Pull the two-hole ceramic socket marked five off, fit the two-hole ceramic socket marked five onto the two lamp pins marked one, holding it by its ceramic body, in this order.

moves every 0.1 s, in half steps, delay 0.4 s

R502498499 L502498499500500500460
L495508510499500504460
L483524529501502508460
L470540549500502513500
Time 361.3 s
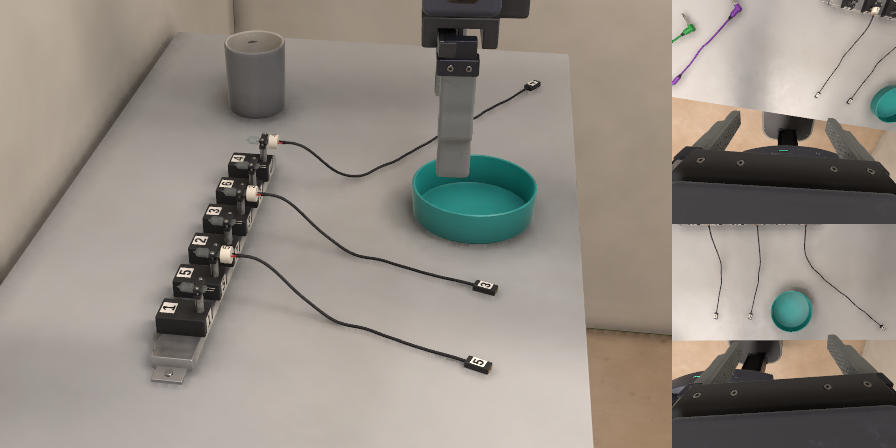C532 R532591517500600500507500600110e610520516 L520590422500600500507500600110e583520377

L462550560500504517460
L458556568498504520460
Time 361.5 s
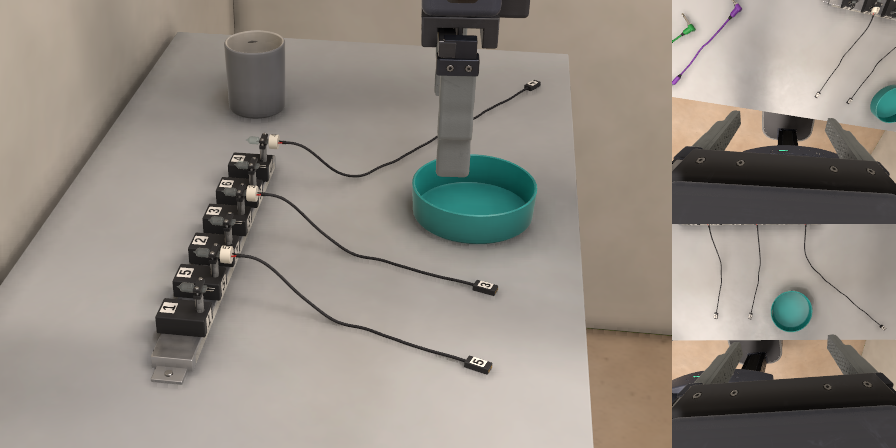C532 R532590517500600500507500600110e610520516 L520590422500600500507500600110e583520377

L456560573498504520460
L454560573501504521471
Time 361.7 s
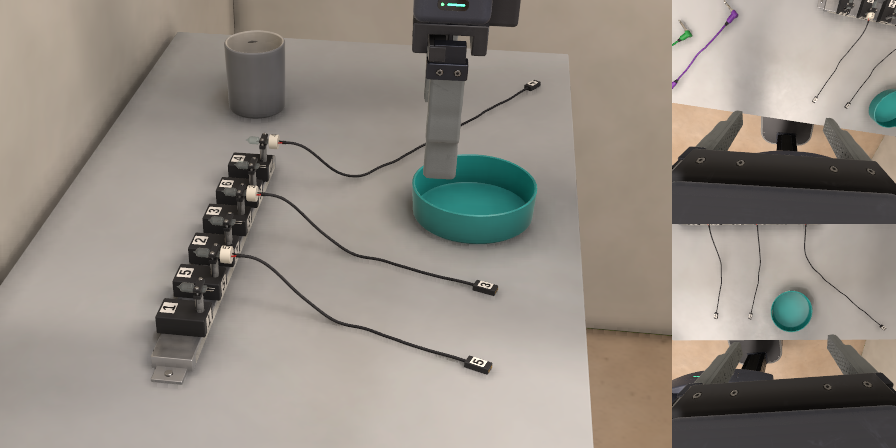C532 R532590517500600500507500600110e610520516 L517593426497600500508500600098e582520378

L452560574501504521500
L452560574499504522500
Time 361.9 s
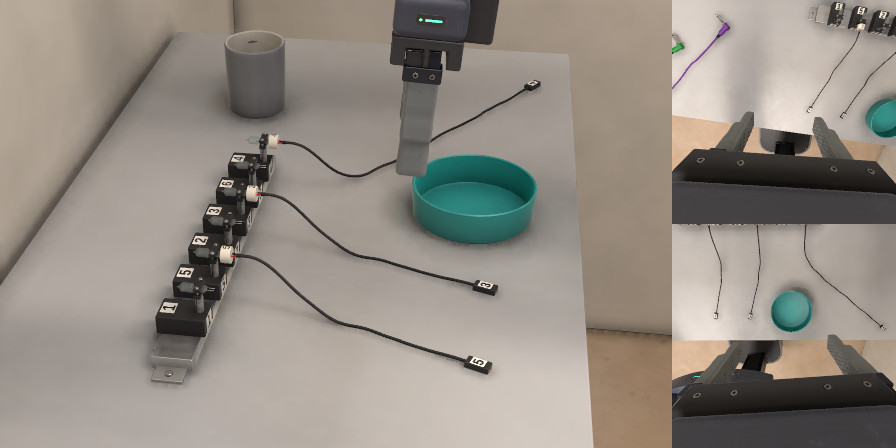C532 R532590517500600500507500600110e610520516 L513599433490600499509501600069e578521383

L454560573499504522500
L454560573502504523500
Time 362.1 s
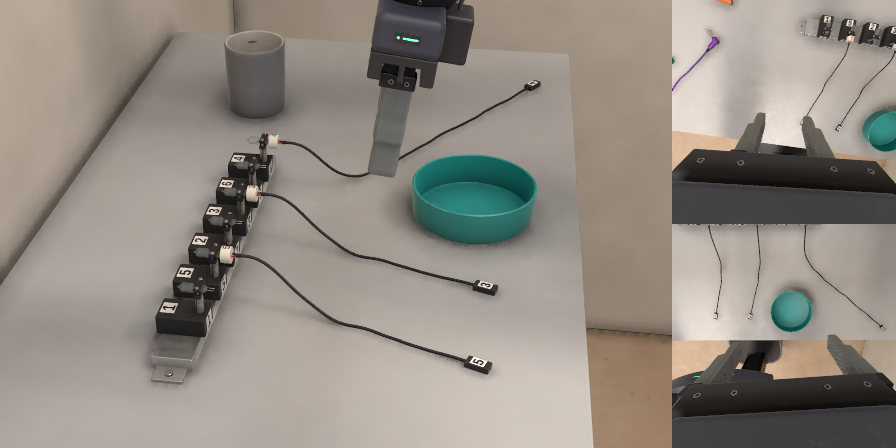C532 R532590517500600500507500600110e610520516 L508605440484599499510503599040e574524389

L454560573502504523500
L454558573499504522500
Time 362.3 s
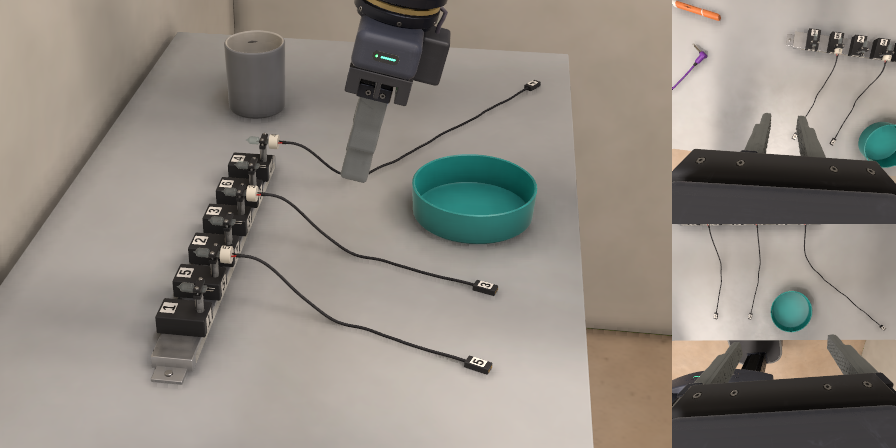C532 R532590517500600500507500600110e610520516 L503612448477597499511504599033e570526395

L454558575499504522500
L454558569501504521500
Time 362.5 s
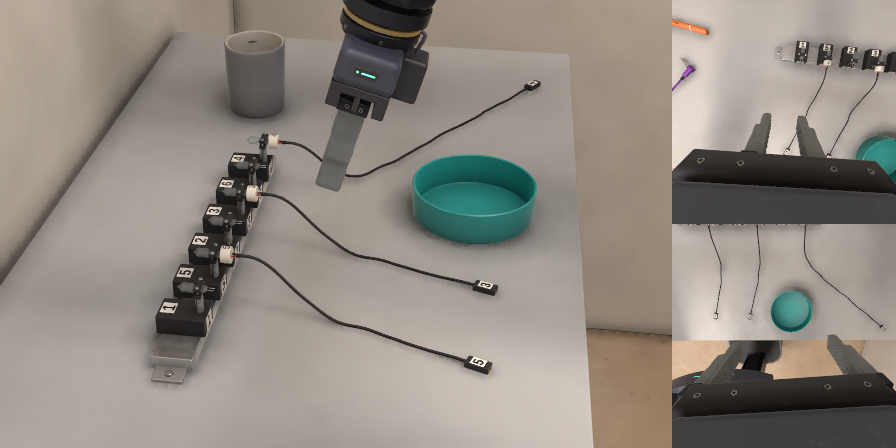C532 R532590517500600500507500600110e610520516 L498618456470595499512505599033e567530403

L455562560500504519500
L463558539501502515500
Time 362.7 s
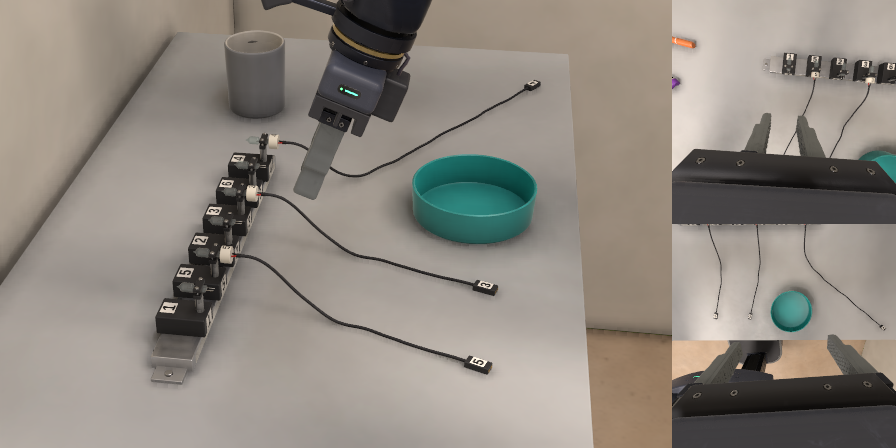C532 R532590517500600500507500600110e610520516 L493625464463593499513506599033e564534411

L471556521
L479546505
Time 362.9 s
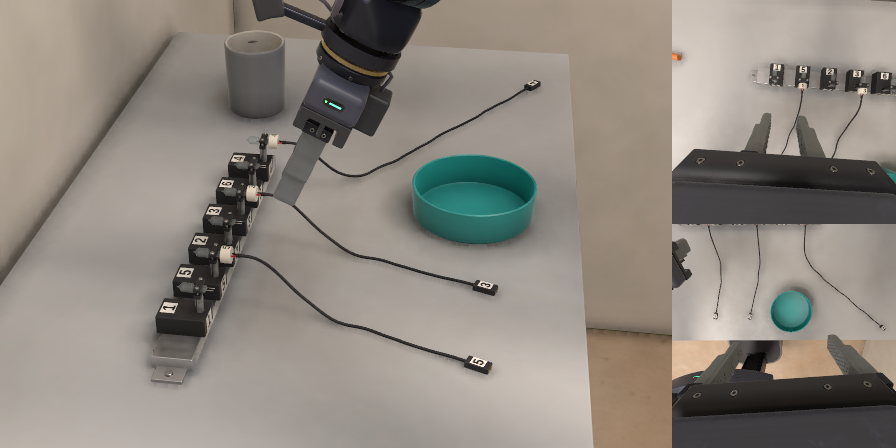C532 R532590517500600500507500600110e610520516 L488631472456590499514508599033e562540419

L485538499
L493520498
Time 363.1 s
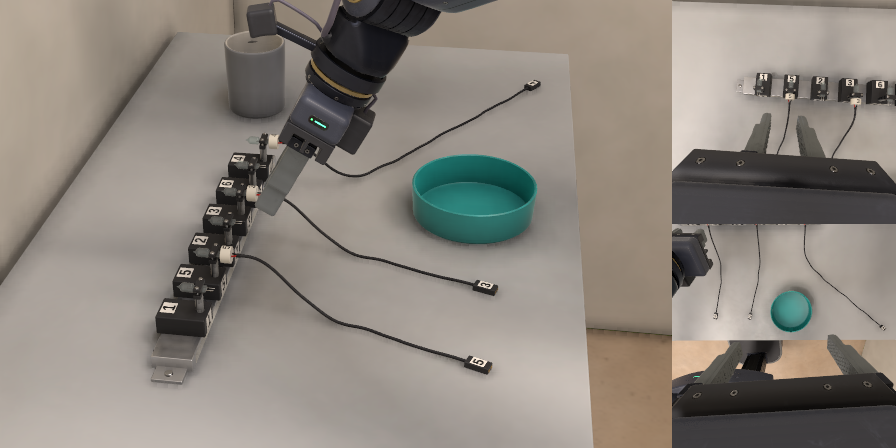C532 R532590517500600500507500600110e610520516 L484638478451587499515509599033e560547427

hold
hold
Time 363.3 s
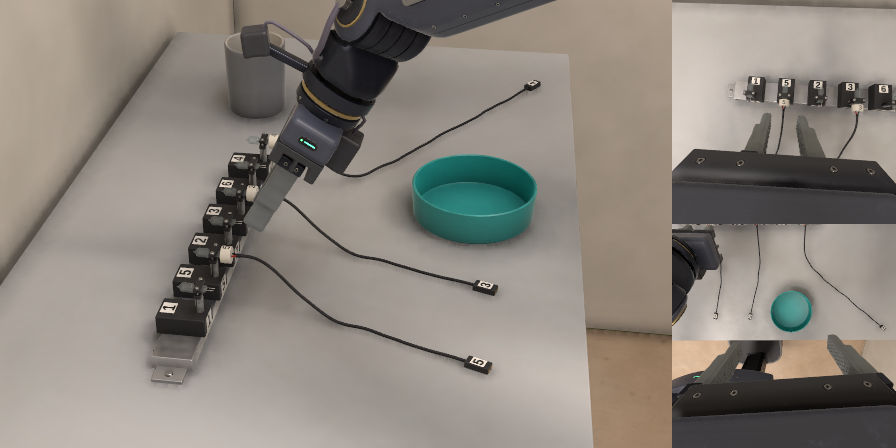C532 R532590517500600500507500600110e610520516 L481644479450586500515509599033e559552431

L501498497
hold
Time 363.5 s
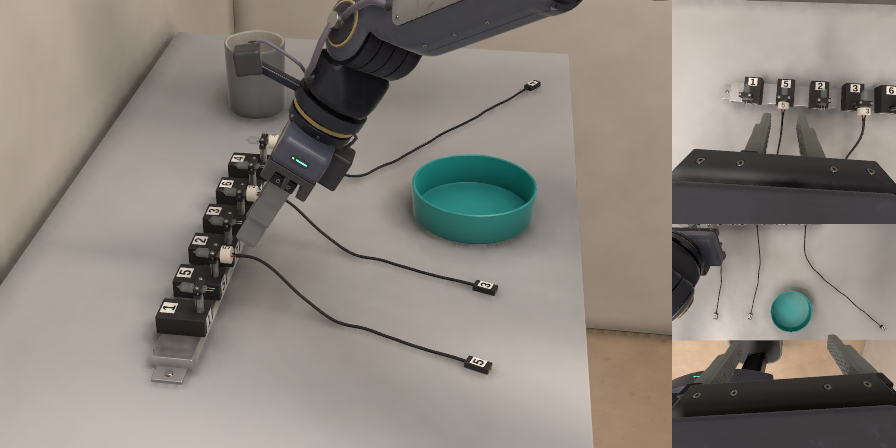C532 R532590517500600500507500600110e610520516 L479647479450586500515509599033e557555432

hold
L503496497
hold
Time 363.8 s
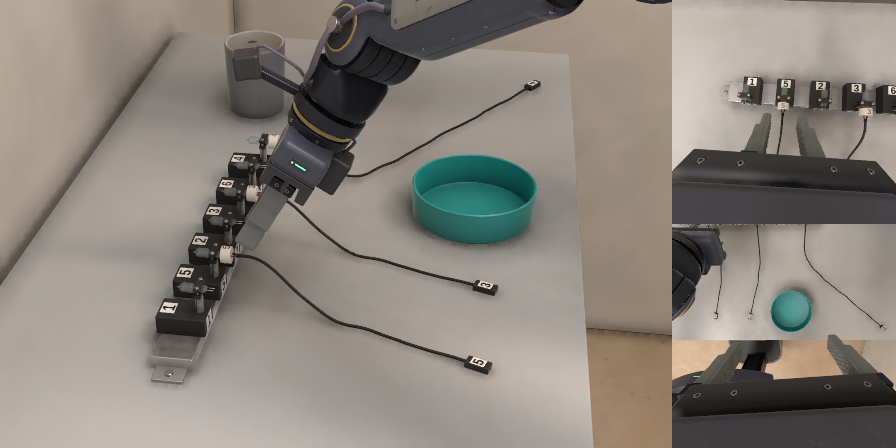C532 R532590517500600500507500600110e610520516 L479648479449586500515508599033e557556432

hold
L501498497
hold
L499502498
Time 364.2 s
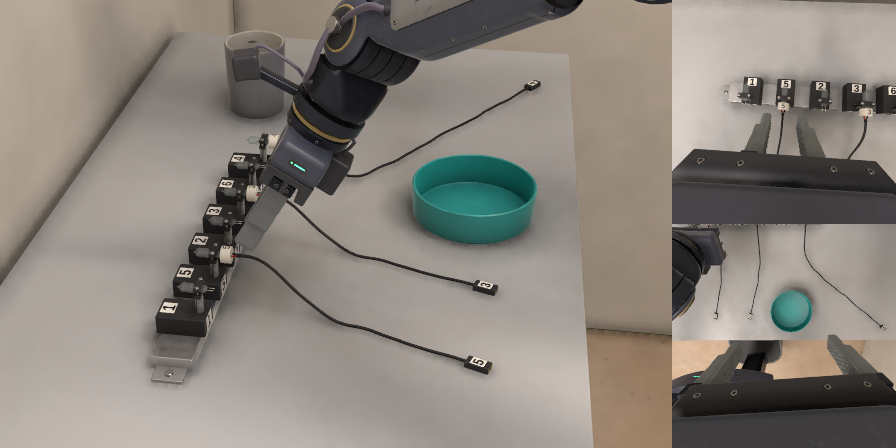C532 R532590517500600500507500600110e610520516 L479648479449586500515508599033e557556432

L494512496
L488524496
L484528497
L484526497
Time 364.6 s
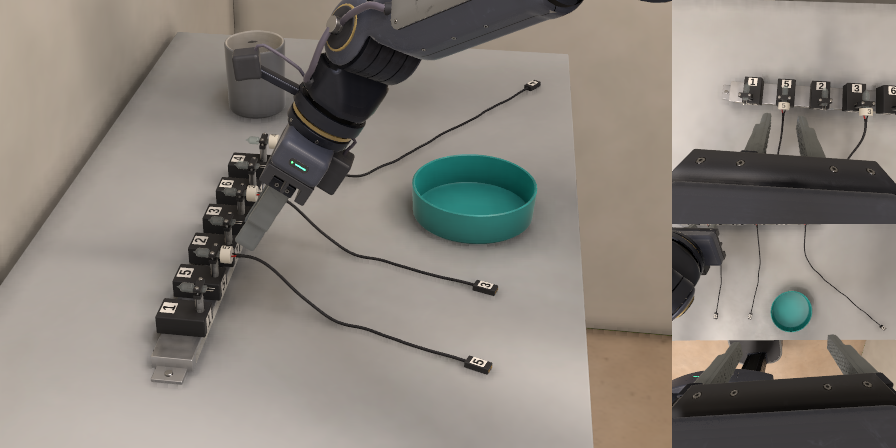C532 R532590517500600500507500600110e610520516 L479647479449586500515508599033e557556432

L489522498
L493516498
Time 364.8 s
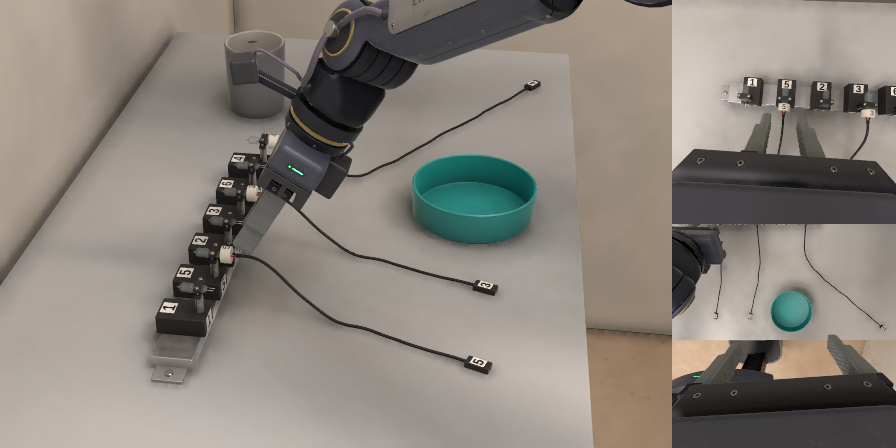C532 R532590517500600500507500600110e610520516 L478649479449586500515508599033e556557432

L497506499
hold
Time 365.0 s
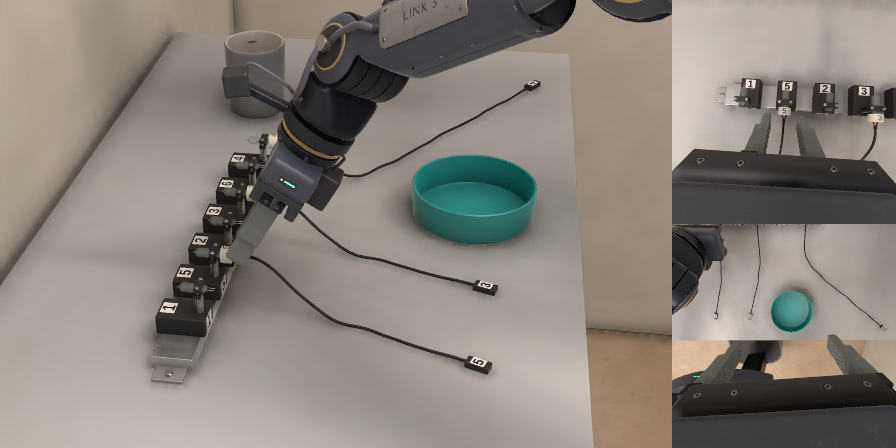C532 R532590517500600500507500600110e610520516 L476652479449586500515508599033e555559433

L501498497500500500468
hold
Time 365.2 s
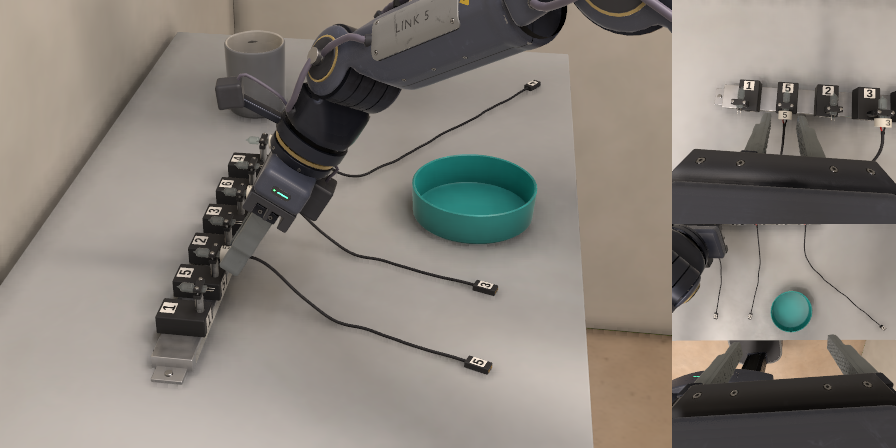C532 R532590517500600500507500600110e610520516 L475655479449586500515508599033e553562433

hold
hold
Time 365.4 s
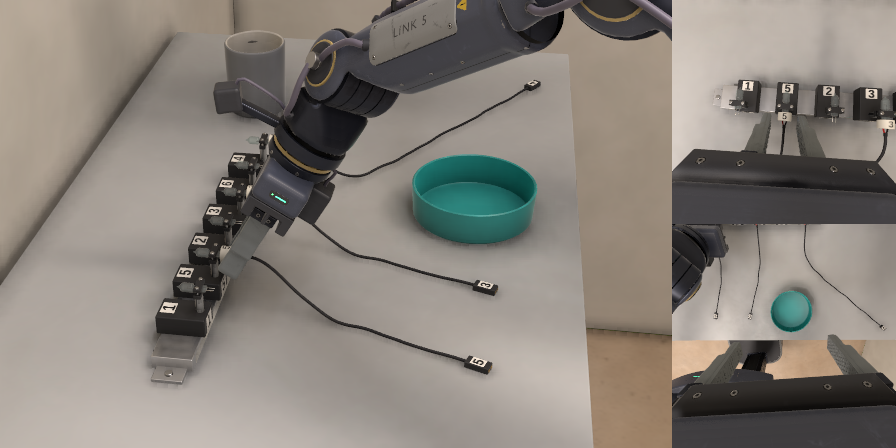C532 R532590517500600500507500600110e610520516 L475655479449586500515509599033e553563433

hold
hold
hold
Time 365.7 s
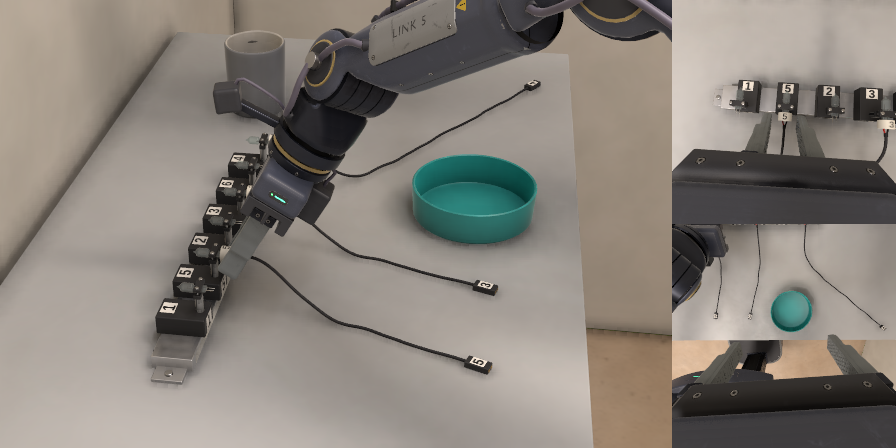C532 R532590517500600500507500600110e610520516 L475656479450586500515509599024e553563433

hold
L505496496
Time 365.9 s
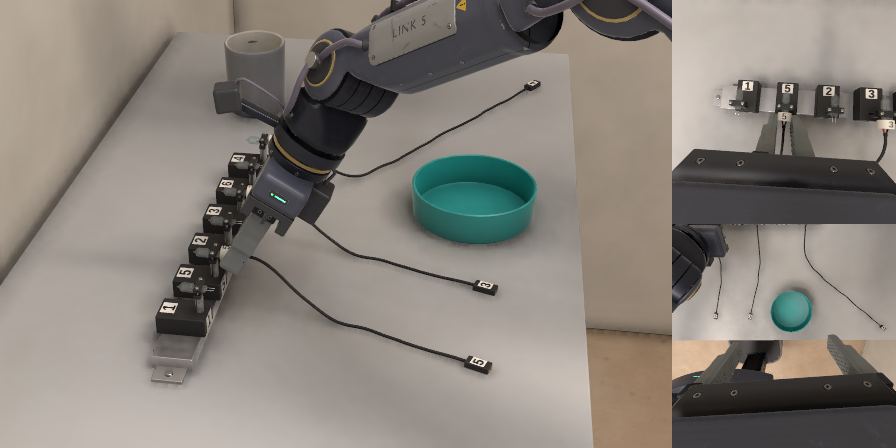C532 R532590517500600500507500600110e610520516 L475656479450586500515509599016e553563433

L509496497
R503498497 L515496495
L523496494
L529496492
L526496491498500501500
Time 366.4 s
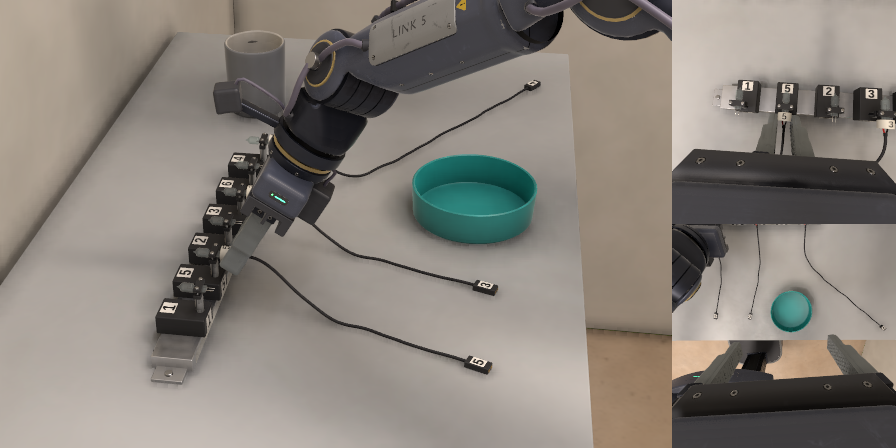C532 R532591517500600500507500600110e610520516 L475656479450586500515508599016e553563433

L517500483
L511500471
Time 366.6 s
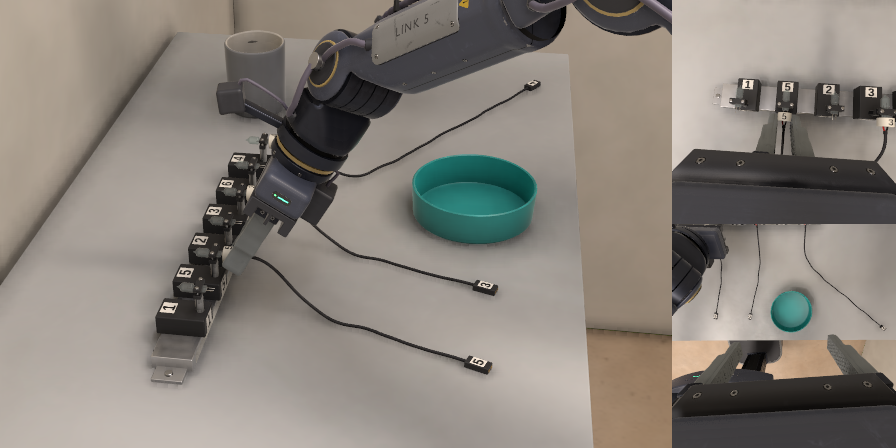C532 R532591517500600500507500600110e610520516 L476656479449586500515508599016e553562433

L503498454
L498498446
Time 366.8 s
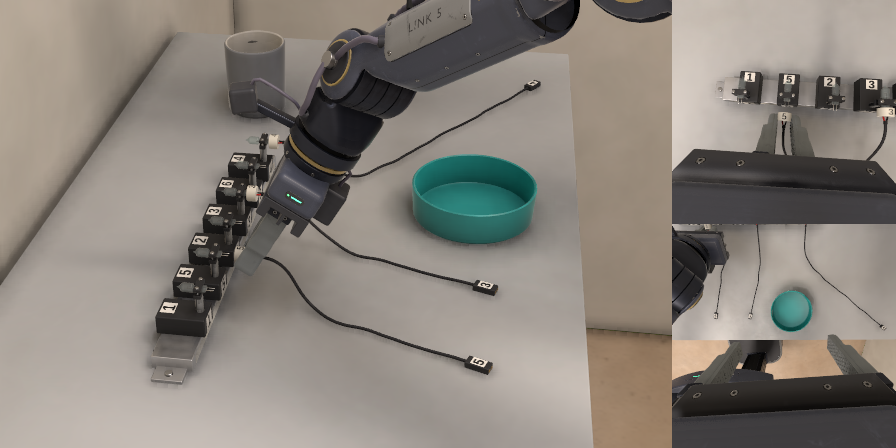C532 R533590517500600500507500600110e610520516 L479655478449586500515509599016e555560434

L496498446
L492498452
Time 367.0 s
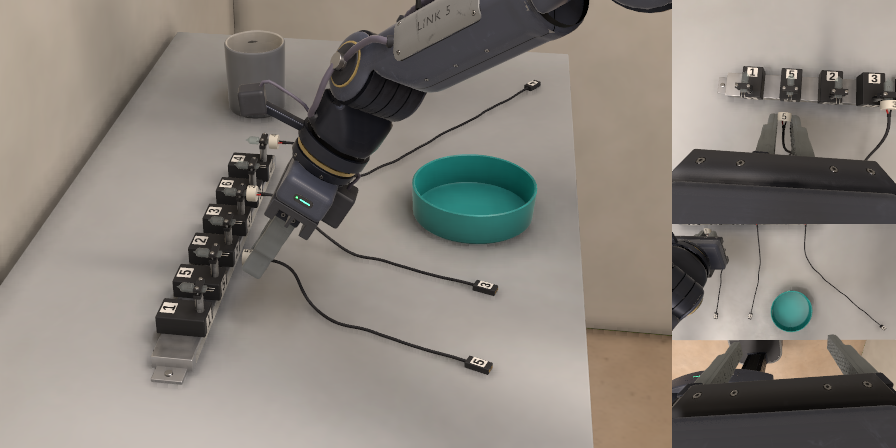C532 R532591517500600500507500600110e610520516 L480655476449586500515509598016e556558434

L486498471
L480498486
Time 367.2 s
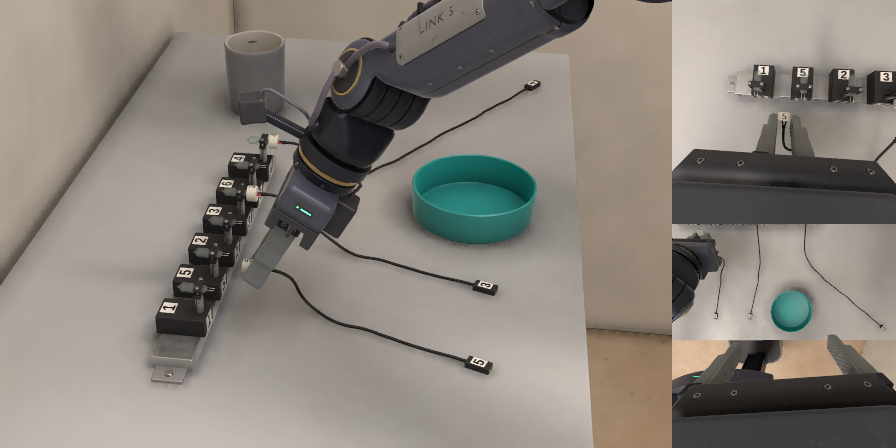C532 R532591517500600500507500600110e610520516 L480655471449586500515509598016e557556432

L482498498
L487500498
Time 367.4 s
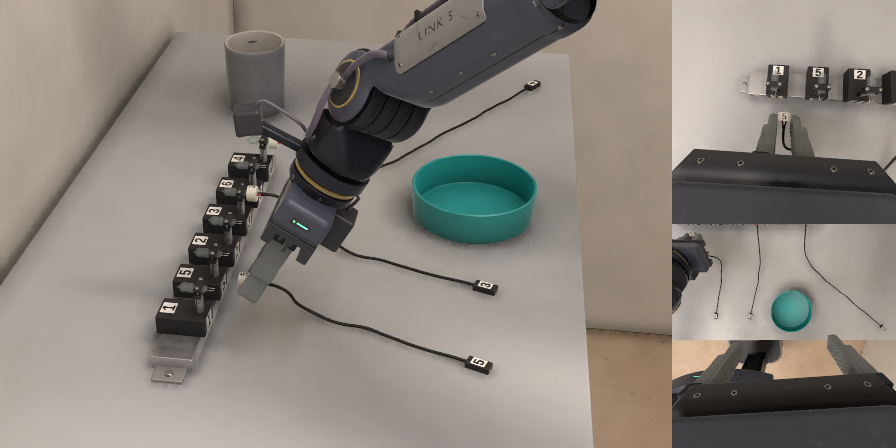C532 R532590517500600500507500600110e610520516 L480655466449586500515509598016e556554429

L493498498
hold
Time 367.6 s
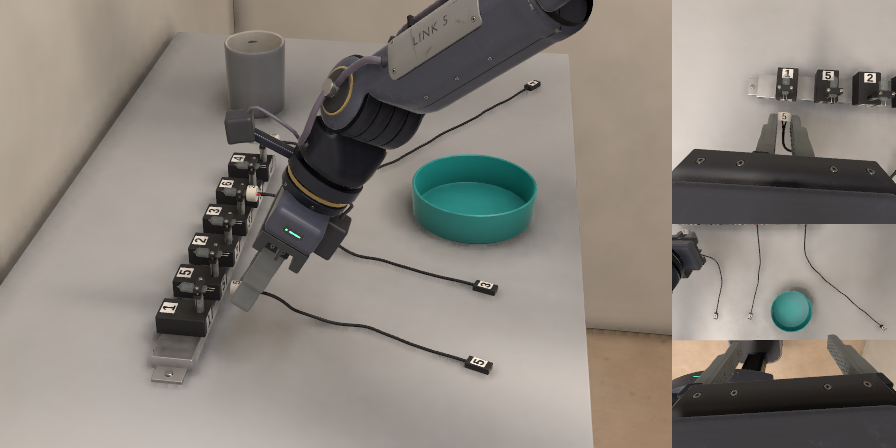C532 R532590517500600500507500600110e610520516 L478655463449586500515509598016e555553428

hold
L502498499
